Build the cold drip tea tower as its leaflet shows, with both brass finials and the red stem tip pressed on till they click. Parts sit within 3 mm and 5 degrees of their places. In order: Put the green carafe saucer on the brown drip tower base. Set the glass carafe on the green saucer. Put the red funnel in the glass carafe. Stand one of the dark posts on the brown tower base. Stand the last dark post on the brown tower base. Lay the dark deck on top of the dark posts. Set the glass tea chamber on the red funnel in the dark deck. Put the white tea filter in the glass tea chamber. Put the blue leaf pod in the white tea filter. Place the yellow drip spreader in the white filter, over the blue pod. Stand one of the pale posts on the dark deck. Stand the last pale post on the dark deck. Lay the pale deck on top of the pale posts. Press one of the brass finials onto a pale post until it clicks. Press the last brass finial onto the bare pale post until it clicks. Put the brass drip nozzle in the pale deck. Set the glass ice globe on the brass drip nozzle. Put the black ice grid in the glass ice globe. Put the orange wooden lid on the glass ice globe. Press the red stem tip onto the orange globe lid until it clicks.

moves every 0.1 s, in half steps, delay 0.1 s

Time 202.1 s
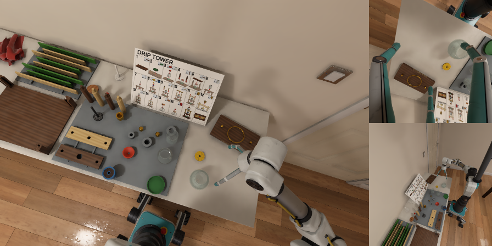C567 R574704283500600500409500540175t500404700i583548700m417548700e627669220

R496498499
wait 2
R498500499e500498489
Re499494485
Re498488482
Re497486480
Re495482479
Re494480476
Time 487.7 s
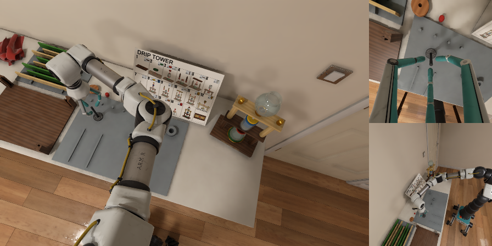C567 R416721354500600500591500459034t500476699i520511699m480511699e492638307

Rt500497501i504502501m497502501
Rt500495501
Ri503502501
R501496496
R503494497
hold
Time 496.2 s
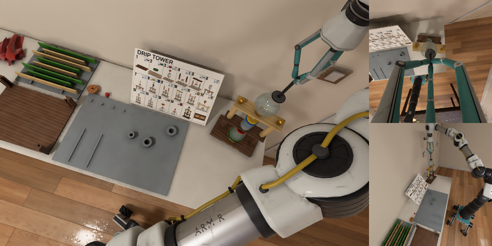C567 R596615336502600498559497419005t500493699i507504700m490506699e552560257

R491508495
R494510498
R496510499
R496510499
R494508498
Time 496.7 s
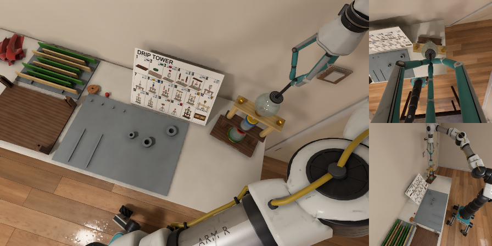C567 R595617336503600501559500419005t500493699i507504700m490506699e554559253

R494510498
R494520498
R495532496
R495542496
R494546498
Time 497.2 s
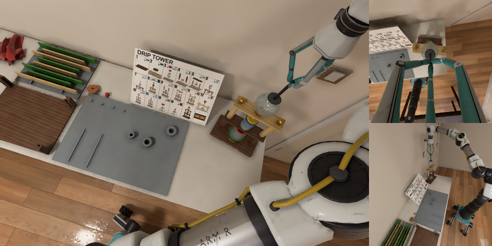C567 R595620336503600501559499419005t500493699i507504700m490506699e555560253

R494546498
R494546498
R496546499
R496546499
R496548499
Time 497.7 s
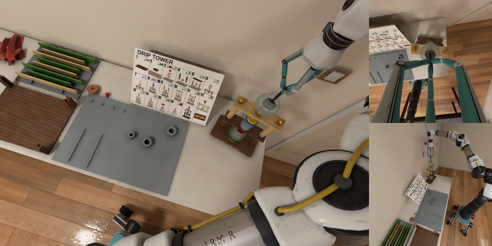C567 R595630336503600501559499419005t500493699i507504700m490506699e557563251

R494546498
R494538498
R494530498
R495518496
hold
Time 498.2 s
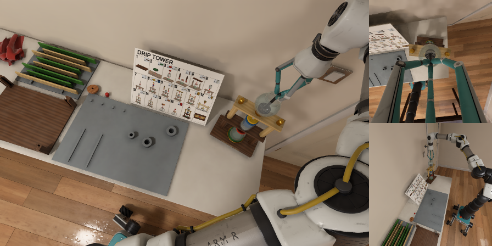C567 R595638336503600501559499419005t500493699i507504700m490506699e559566249

hold
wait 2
R496496499
R496494499i488496495
R496494500i489497496
R493496502
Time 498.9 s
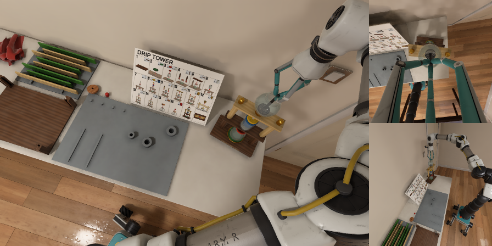C567 R595639336503600501559500419005t500493699i507504699m490506699e559567249

R493498502
R493500502
hold
R496500499
hold
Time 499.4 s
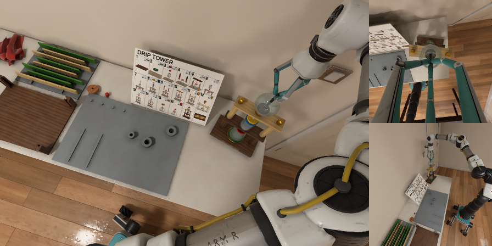C567 R594639336503600501559500419005t500493699i507504699m490506699e559567250

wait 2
Rt500503499i492497497m508496497
Rt500501499i497499499m503499499
Rt500499500i501500500m499500500
Rt500499500i501501500m499501500
Rt500498500i501501500m499501500
Rt500497500i502501500m498501500
Rt500493500i505503500m495503500
Rt500488500i510506500m490505500
Rt500489500i509505500m492505500
Rm496502501
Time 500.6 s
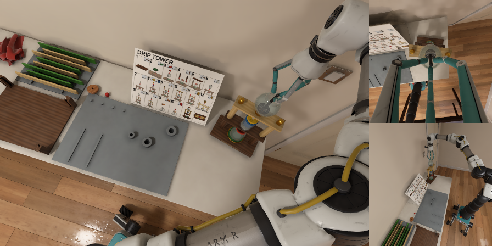C567 R594640336503600501559500419023t500483699i515508700m483510699e559567250

Rm500500501
Rm501499500
R494494498
R494482498
R494466498
R496450499
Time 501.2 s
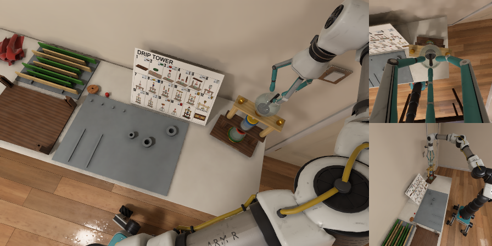C567 R594639336503600501559500419034t500477699i520511700m480512699e559567250

R496440499
R497444497
R494454498
R497470497
hold
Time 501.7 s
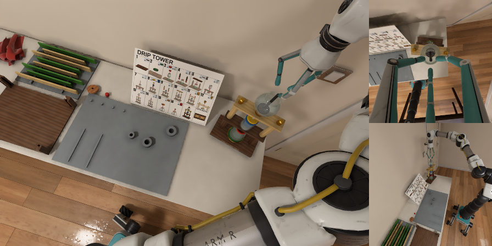C567 R594630336503600502559500419034t500477699i520511700m480511699e557563251

R496492499
hold
hold
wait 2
R492498499
hold
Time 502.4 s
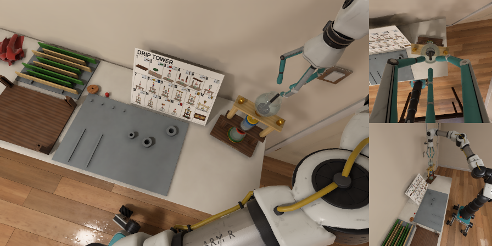C567 R594628336503600501559500419034t500477699i520511700m480511699e557563251

R491498501
hold
hold
R494498498
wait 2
B503500500
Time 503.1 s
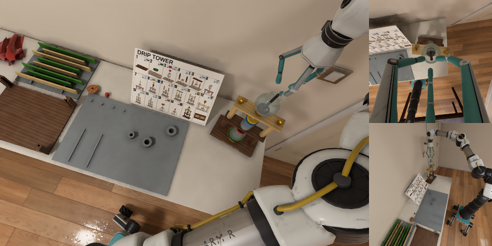C567 R594628337503600501559500419034t500477699i520511700m480511699e557563251

B512500500
B523500500
B535500499
B545500499
B555500499
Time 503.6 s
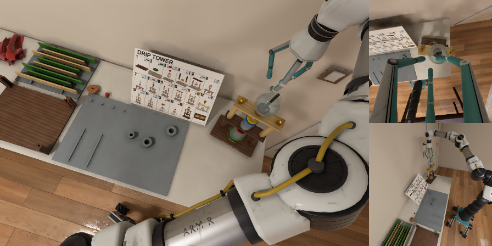C567 R585628342503600502559500419034t500477699i520511700m480511699e549563255

B561500498
B566500498
B568500499
B568500499
B566500498
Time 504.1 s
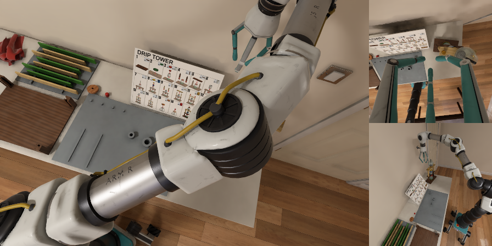C567 R557628358503600501558500419034t500477699i520511700m480511699e522563271

B562500498
B555500499
B546500500
B536500500
B526500499
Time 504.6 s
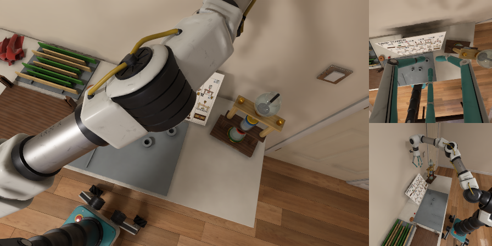C567 R532628373503600501558499418034t500477699i520511700m480511699e496563286

B514500499
hold
hold
hold
hold
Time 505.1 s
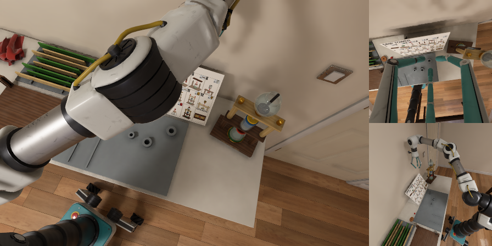C567 R529628375503600501558500418034t500477699i520511700m480511699e490563290

hold
hold
R492500497
R476514502498502499500
R455532507498504499500
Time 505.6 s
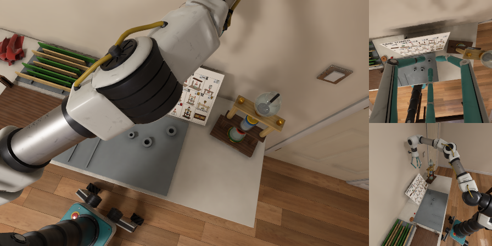C567 R529628375503600501558500418034t500477699i520511700m480511699e491563289

R427554511496508500500
R405572514496510500500
R391584517495512502500
R382592518493514502500
R380594519493514502500
